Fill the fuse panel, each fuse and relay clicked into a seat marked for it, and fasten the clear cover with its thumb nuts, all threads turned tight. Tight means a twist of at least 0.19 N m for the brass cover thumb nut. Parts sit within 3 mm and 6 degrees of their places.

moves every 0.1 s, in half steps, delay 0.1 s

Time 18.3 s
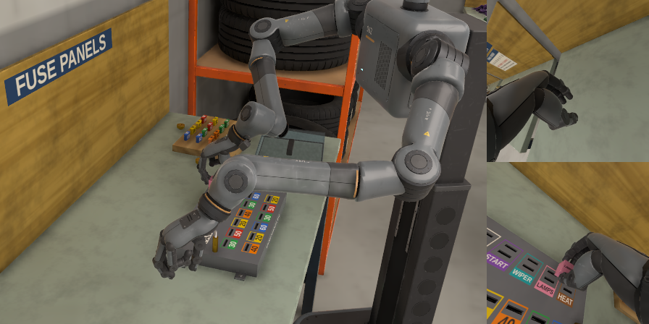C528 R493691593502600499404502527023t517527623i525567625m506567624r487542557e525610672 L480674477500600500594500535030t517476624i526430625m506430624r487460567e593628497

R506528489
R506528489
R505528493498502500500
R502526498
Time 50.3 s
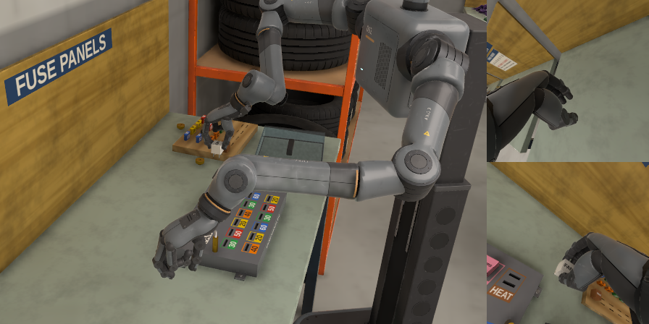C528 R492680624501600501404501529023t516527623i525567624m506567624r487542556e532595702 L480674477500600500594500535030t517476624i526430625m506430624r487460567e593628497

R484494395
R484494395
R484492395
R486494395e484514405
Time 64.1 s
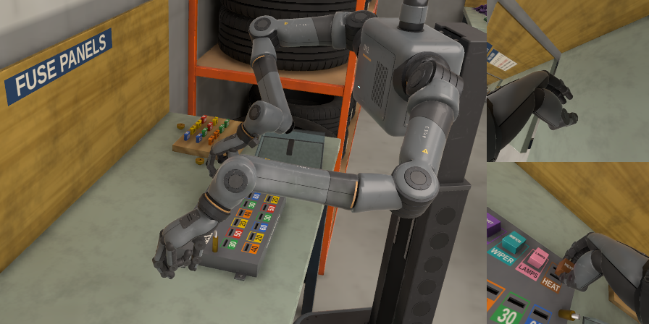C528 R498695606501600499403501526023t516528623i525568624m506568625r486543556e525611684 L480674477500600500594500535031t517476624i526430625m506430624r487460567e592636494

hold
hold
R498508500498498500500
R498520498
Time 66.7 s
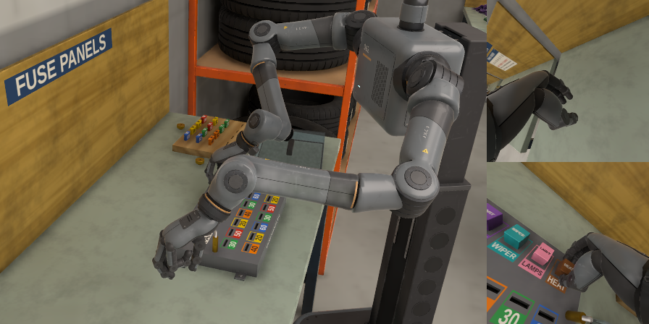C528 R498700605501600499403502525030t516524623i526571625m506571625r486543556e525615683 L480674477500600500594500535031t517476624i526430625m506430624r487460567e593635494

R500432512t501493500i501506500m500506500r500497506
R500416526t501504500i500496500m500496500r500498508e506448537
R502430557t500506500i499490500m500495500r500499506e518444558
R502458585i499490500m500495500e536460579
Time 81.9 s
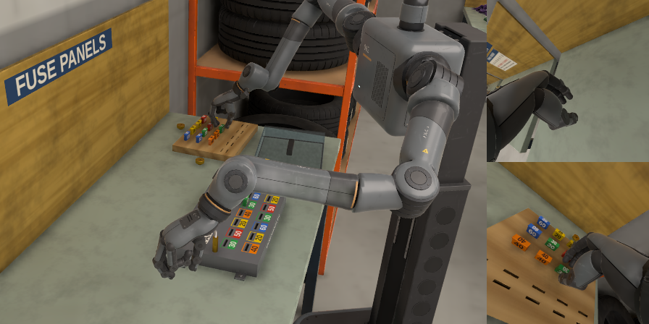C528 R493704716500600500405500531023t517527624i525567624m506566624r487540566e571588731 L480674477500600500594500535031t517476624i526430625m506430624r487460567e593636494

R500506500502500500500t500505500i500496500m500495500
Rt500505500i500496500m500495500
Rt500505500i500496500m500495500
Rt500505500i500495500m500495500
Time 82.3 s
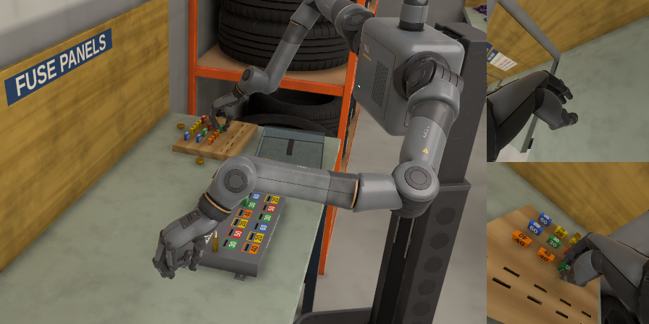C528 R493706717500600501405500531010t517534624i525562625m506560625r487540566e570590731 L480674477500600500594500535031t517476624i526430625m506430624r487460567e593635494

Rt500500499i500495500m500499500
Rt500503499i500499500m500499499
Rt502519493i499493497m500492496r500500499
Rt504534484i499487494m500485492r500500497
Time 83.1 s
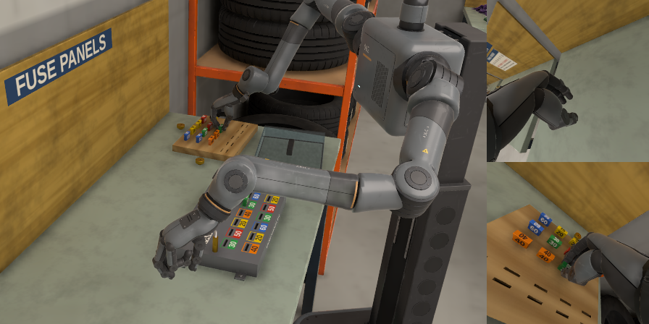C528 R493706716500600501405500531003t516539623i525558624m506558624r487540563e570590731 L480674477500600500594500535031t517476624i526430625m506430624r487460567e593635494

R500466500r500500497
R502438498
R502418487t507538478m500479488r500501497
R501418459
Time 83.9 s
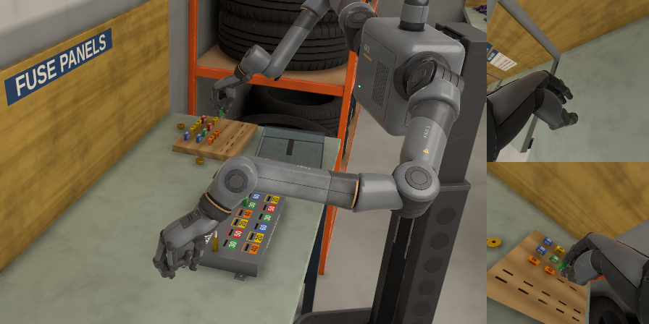C528 R494684702500600501405500530003t516539623i525558624m506558624r487541558e580582732 L480674477500600500594500535031t517476624i526430625m506430624r487460567e592635494

R502498390i498479490r500501499
R504496392500498500500e434514481
R506496391
R504494390
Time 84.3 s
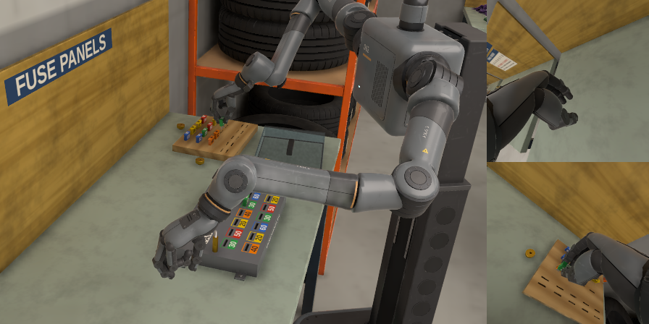C528 R495683678500600501404500530003t516539623i525558624m506558624r486543557e567586729 L480674477500600500594500535031t517476624i526430625m506430624r487460567e593636494

R504496390
R502496390498498500500
R504496390e419520441
R504496392
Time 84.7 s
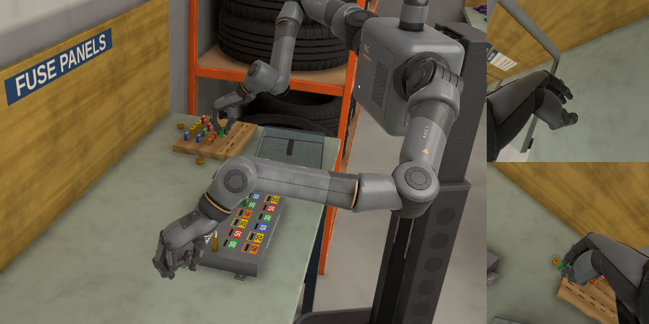C528 R496682654500600501404499529003t516539623i525558624m506558624r486543556e550591721 L480674477500600500594500535031t517476624i526430625m506430624r487460567e593636494

R504494390
R504496390500498500500e431522418
R504496392e439520413
R504494392e446516408
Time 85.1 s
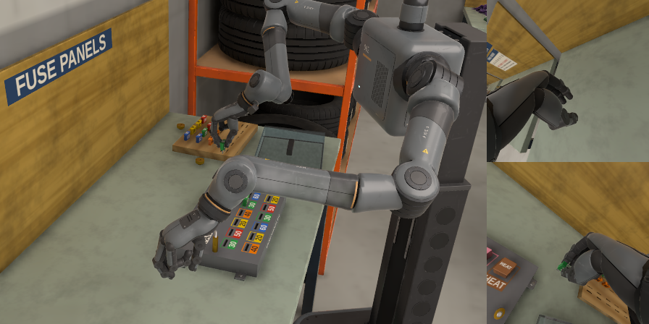C528 R497681630500600501404499528003t516539623i525558624m506558624r486543556e534595704 L480674477500600500594500535031t517476624i526430625m506430624r487460567e593636494

R504494392
R504496390500498500500
R504496392e469520400
R504494392e477514398
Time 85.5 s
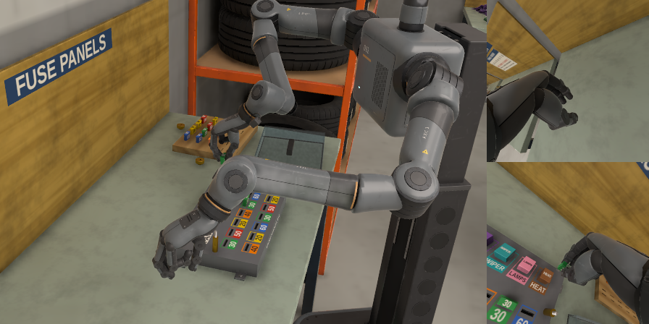C528 R498681605500600501404500527003t516539623i525558624m506558624r486543556e524599683 L480674477500600500594500535031t517476624i526430625m506430624r487460567e592636494

R504494390498498502500t508538478e487514399
R504494392e495518397
R504496392e503516398
R504498394500498500500e510516401
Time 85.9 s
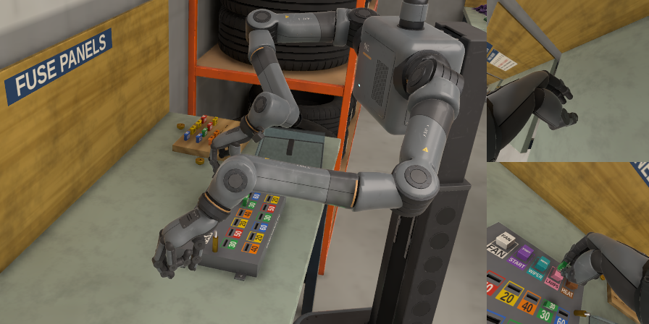C528 R499679581499600501404499527003t517539623i525558624m506558624r486543556e521602661 L480674477500600500594500535031t517476624i526430625m506430624r487460567e592635495

R504494392e518512402
R504496392e527514398
R504502394e537516398
R503530410498498502500e542528414
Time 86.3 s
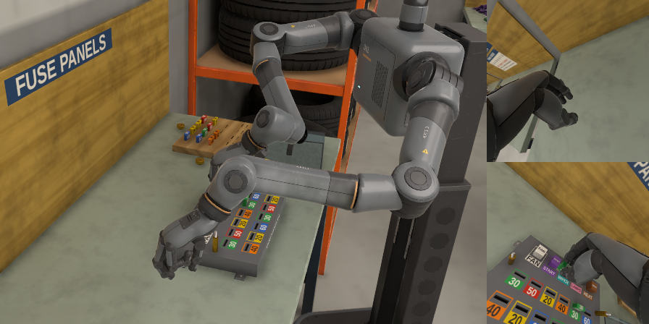C528 R500679557500600502404499526003t517539623i525558624m506557624r486543556e525606638 L480674477500600500594500535031t517476624i526430625m506430624r487460567e593635494

R502558431e546540425
R500570462
R498566488
R498552502498498500500
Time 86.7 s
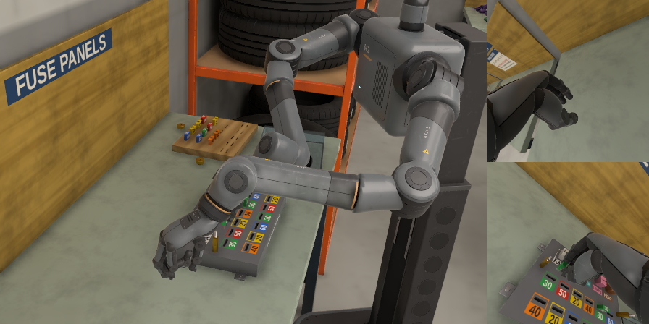C528 R502689541499600502403499526003t517539623i525558624m506557624r486543556e535613622 L480674476500600500594500535031t517476624i526430625m506430624r487460567e593635494

R499530504
R499514504
R500504502
hold
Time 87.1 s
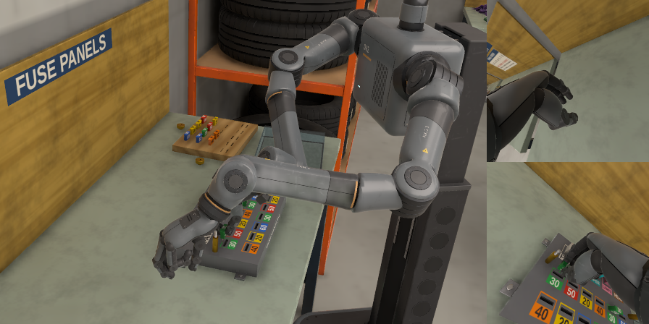C528 R501697542499600501403499525003t517539623i525558624m506557624r486543556e537618621 L480674477500600500594500535031t517476624i526430625m506430624r487460567e592635494

R500500500
hold
hold
R502510502501494504500
R505520503501490506500
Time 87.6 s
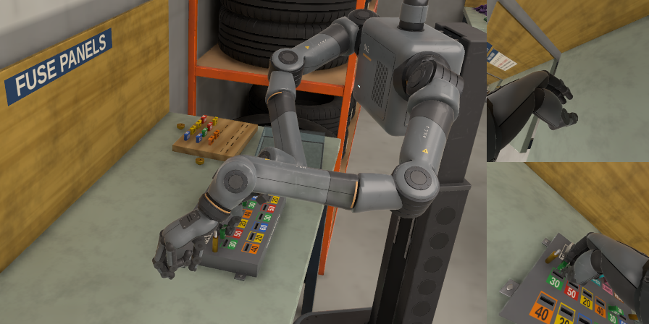C528 R501697542499600501403499525003t517539623i525558624m506557624r486543556e537618621 L480674477500600500594500535031t517476624i526430625m506430624r487460567e592635494

R504524501e505520505
R502522502e509528503
R498526502
R498530502
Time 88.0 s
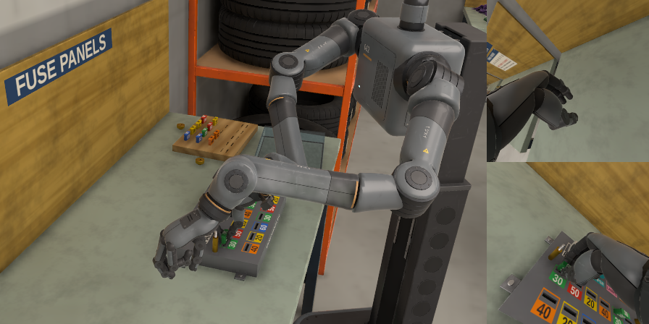C528 R502701542496600501402496520003t517539623i525558624m506558624r486543556e538622622 L480674477500600500594500535031t517476624i526430625m506430624r487460567e593635494

R498534502
R498532502t506539477i498480491m500480489
hold
R496530503
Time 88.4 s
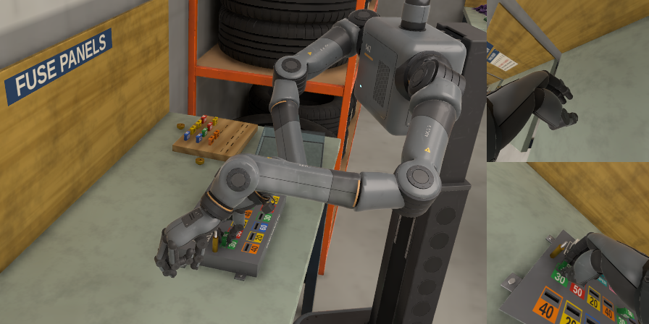C528 R502703542495600501402495520002t517539623i525558624m506557624r486543556e539624621 L481673477500600500594500535031t517476624i526430625m506430624r487460567e593635494

R496520503
R496510503
R496508503
hold
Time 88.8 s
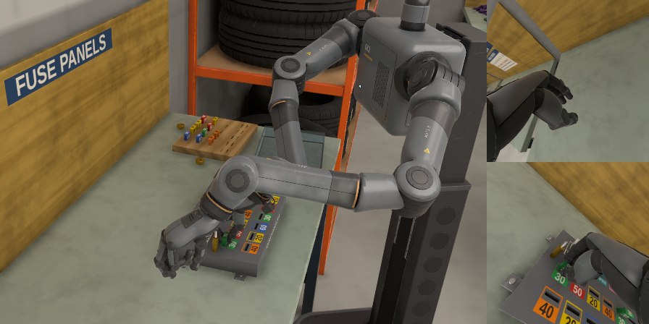C528 R502703542496600501402496520003t516539623i525558624m506557624r486543556e539624621 L481674477500600500594500535031t517476624i526430625m506430624r487460567e593636494

R496510503500500500500
hold
Rt505531485i499485494m500485493
R496508503t501511496i500495498m500495498
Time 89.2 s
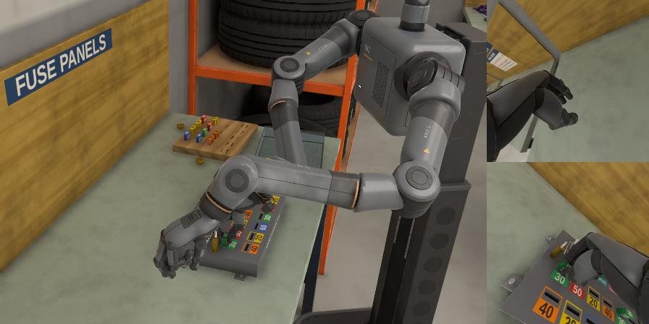C528 R502702542495600501402495520003t516539623i525558624m506557624r486543556e539624621 L481674477500600500594500535031t517476624i526430625m506430624r487460567e593636494

Rt500499500i500501500m500501500
R496506503t500499500i500501500
Rt500499500i500502500m500502500
R498500502t500499500i500502500m500502500
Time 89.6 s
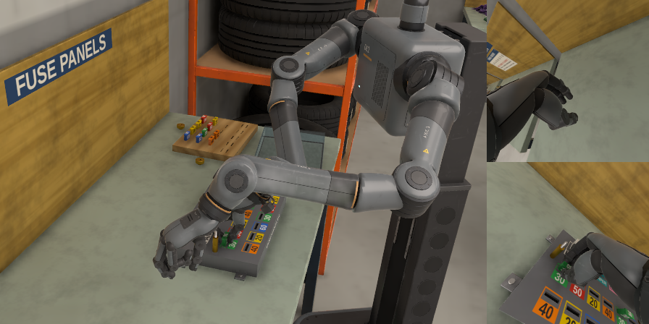C528 R502703542496600501402496520007t516536623i525560624m506559624r486543556e539624622 L480674477500600500594500535031t517476624i526430625m506430624r487460567e593636494

R498494502t500494499i501506500m500506500r500499502
R498478502t500491499i501507500m500507500r500499505
R500458502t501491499i500505500r500497506
R500430510t500495500r500498506e470456525
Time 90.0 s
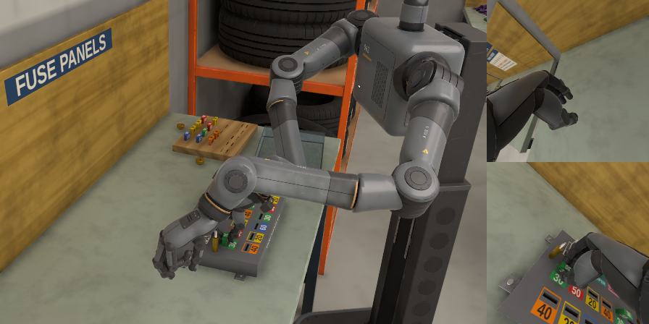C528 R502701542496600501402496520017t516530623i525565624m506564624r487542558e538623622 L480674477500600500594500535031t517476624i526430625m506430624r487460567e592635494

R498414527t500499501r500499505e460448539
R496428560t500501501r500500504e453456567
R495458588500502498500e454472587
R493482605e462484596
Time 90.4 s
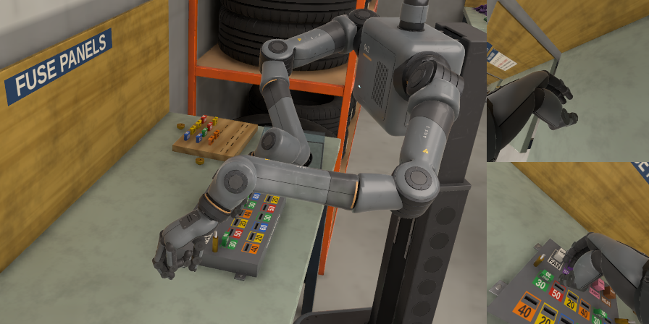C528 R501685548495600501402495520024t517526623i525567624m506566624r487540565e529613632 L480674476500600500594500535031t517476624i526430625m506430624r487460567e592635494

R492498611502502498500e471486602
R493506613502502498500e479486603
R494506610502502498500e487486604
R494506610502504498500e496490598
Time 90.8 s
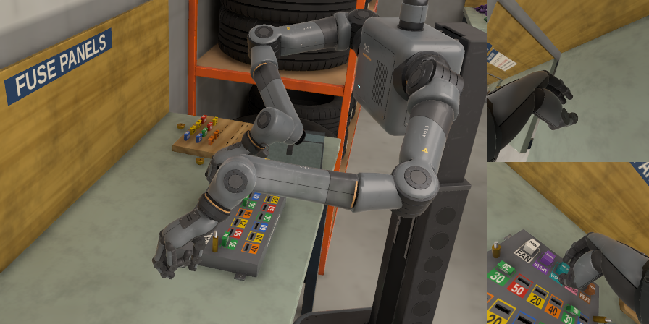C528 R499683572496600500402496522024t517526624i525567624m506566624r487540566e522610654 L480674477501600500594500535031t517476624i526430625m506430624r487460567e592635495

R492504611e504488597
R492504611500502500500e511480600
R494506609500502498500e518482596
R494506609e526482595
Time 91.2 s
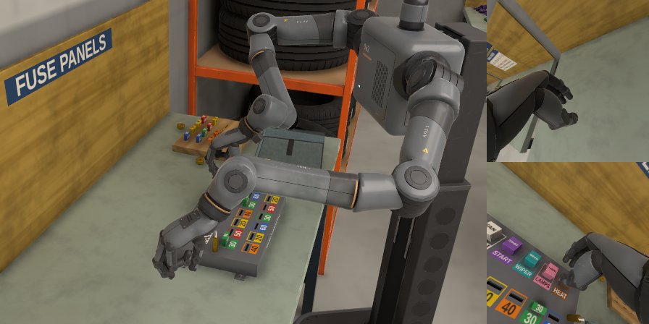C528 R497684596497600500403497523024t517526624i525567624m506566624r487540566e522606676 L480674477500600500594500535031t517476624i526430625m506430624r487460567e593635495

R494504607500502500500e534480592
R494504609500504500500e542480590
R492504609e547474585
R494506609502502498500
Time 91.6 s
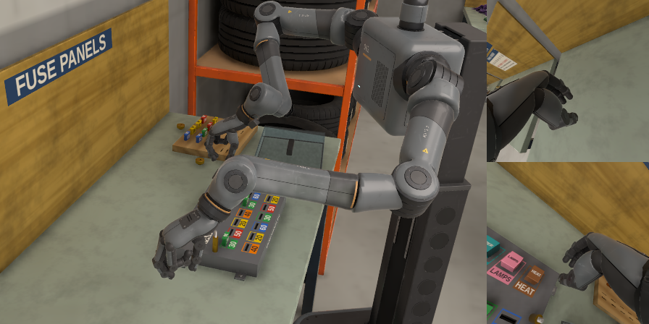C528 R496685620497600500403497525024t517526624i525567624m506566624r487540566e529602697 L480674477500600500594500535031t517476624i526430625m506430624r487460567e593635495

R494504609
R492504607500502498500
R492504609
R494504609500502500500e570470555
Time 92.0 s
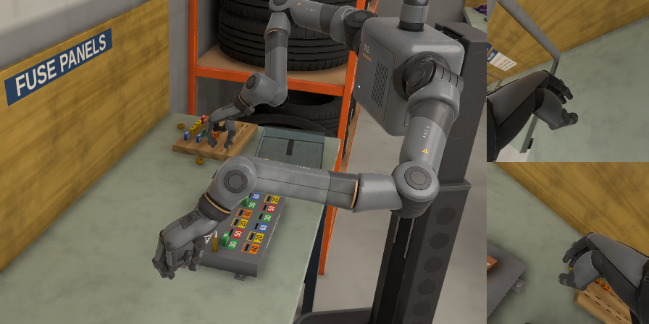C528 R494686644499600500404499527024t517526624i525567624m506566624r487540566e543597715 L480674477500600500594500535031t517476624i526430625m506430624r487460567e592635494

R494504609e569468545
R492502607500502500500
R492504609500504498500
R492504609
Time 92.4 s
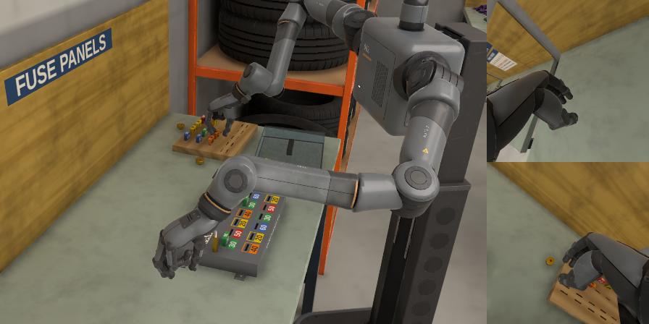C528 R492687668499600500404499528024t517526624i525567624m506566624r487540566e558590726 L480674477500600500594500535031t517476624i526430625m506430624r487460567e592635494

R492504607500502500500
R494512607
R494520598500502500500
R495534576
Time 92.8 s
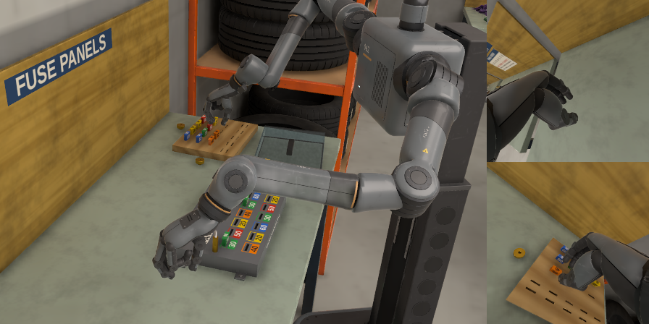C528 R490689692500600500404500529024t517526624i525567624m506566624r487540566e570586731 L480674477500600500594500535031t517476624i526430625m506430624r487460567e593635494

R496544549500502500500
R498540525
R499526508500502500500
R500512500
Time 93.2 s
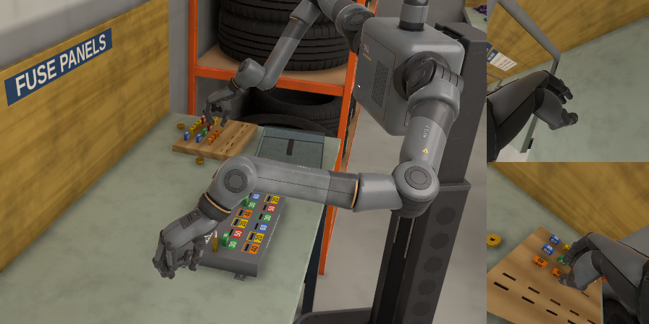C528 R489697704500600500405500530024t517526624i525567624m506567624r487540566e570588731 L480674477500600500594500535031t517476624i526430625m506430624r487460567e593635494

hold
hold
hold
R500510500
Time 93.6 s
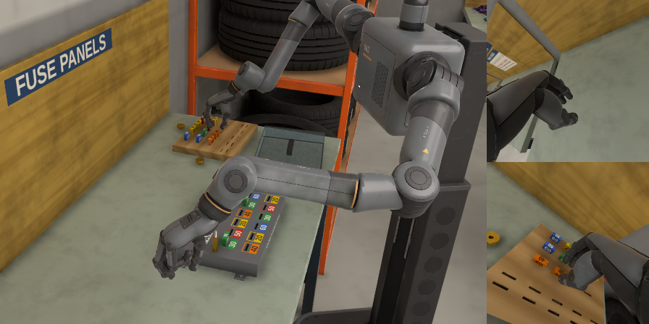C528 R489698704500600500405500531024t517526624i525567624m506567624r487540566e569589731 L480674477500600500594500535031t517476624i526430625m506430624r487460567e593635494

R500520500502500500500
R500526500
R500528498t500503500i500499500m500498500e476510492
R502524498t500505500i500496500m500496500e481506493
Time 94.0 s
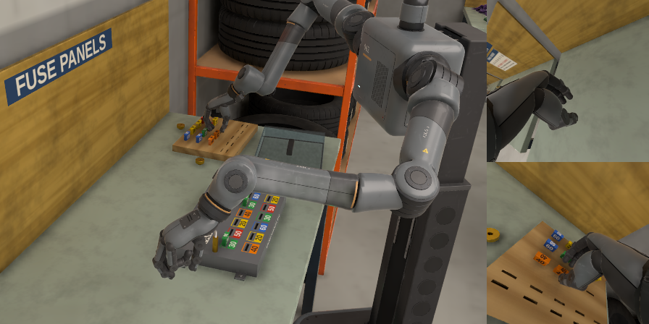C528 R489702704500600500405500531024t517526624i525567624m506567624r487540566e567591730 L480674477500600500594500535031t517476624i526430625m506430624r487460567e593635494

R500514498m500496500e491508497
R502508502t500504500i500496500m500496500
Rt500504500i500496500m500496500
R500500500t500504500i500496500m500496500
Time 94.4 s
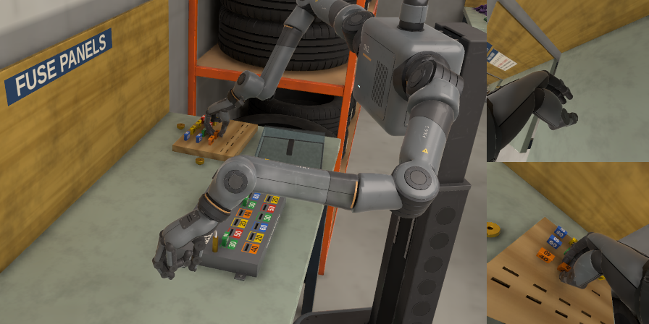C528 R489706704500600501405500531015t517531624i525563624m506562624r487540566e565593730 L480674477500600500594500535031t517476624i526430625m506430624r487460567e593635494

Rt500504500i500496500m500495500
Rt500504500i500496500m500495500
Rt500499500i500496500m500495500
Rt501508497i500497499m500497498
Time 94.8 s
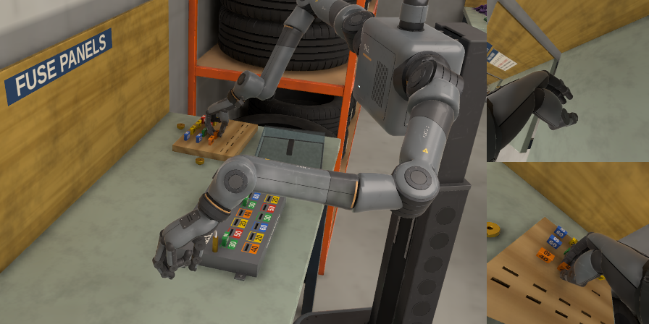C528 R489706704500600501405500531007t517535624i525559625m506558625r487540566e565593730 L480674477500600500594500535031t517476624i526430625m506430624r487460567e593635494

Rt503524490i499490496m500491494r500501498
Rt505539480i499484492m500484490r500500497
Rt506540478i498481491m500482489
R500496500t506538479i498480491r500500497
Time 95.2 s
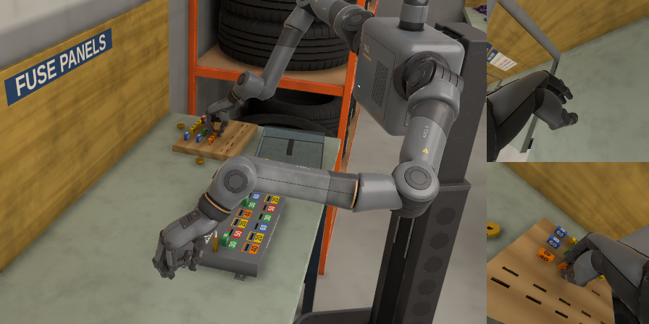C528 R489706704500600500405500531003t517537623i524558624m506557624r487541565e565593730 L480674477500600500594500535031t517476624i526430625m506430624r487460567e593635494

R500484500m500481489r500500497
R500466500
R501438496r500500497
R504414487
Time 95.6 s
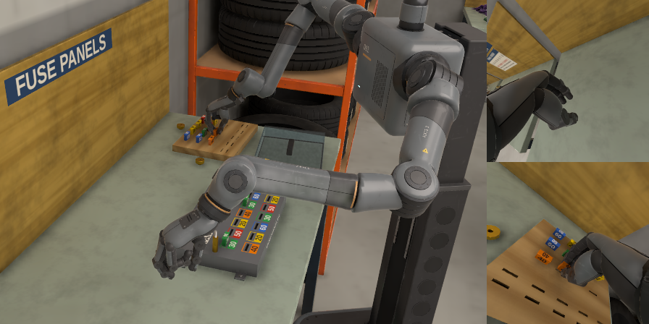C528 R489702704500600500405500531003t516538623i524558624m506557624r487540561e567591730 L480674477501600500594500535031t517476624i526430625m506430624r487460567e593635494

R507416460502498498500
R512434429i498480490r500501498
R514462406500498500500
R515484396500498500500
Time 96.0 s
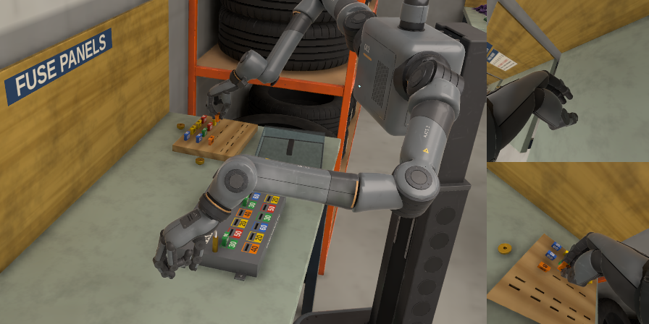C528 R491685695501600501405500530003t516538623i524558624m506557624r487541559e573584731 L480674477500600500594500535031t517476624i526430625m506430624r487460567e592635495

R516494392r500501499
R518496389500498498500e437516478
R518496389500496498500
R516492390
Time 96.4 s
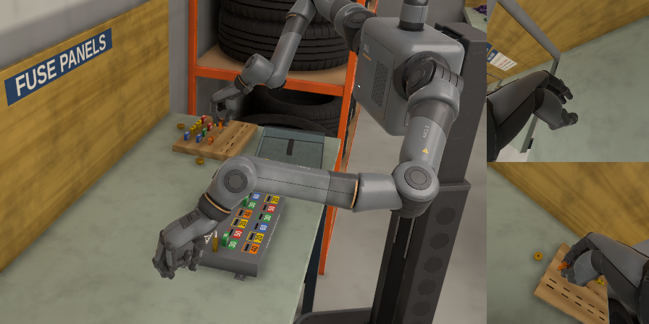C528 R494683675501600501404500529003t516538623i524558624m506557624r487542557e563588728 L480674477500600500594500535031t517476624i526430625m506430624r487460567e593635494

R518494391500498500500
R518494391e425524452
R518494391498498500500e422518436
R518494391
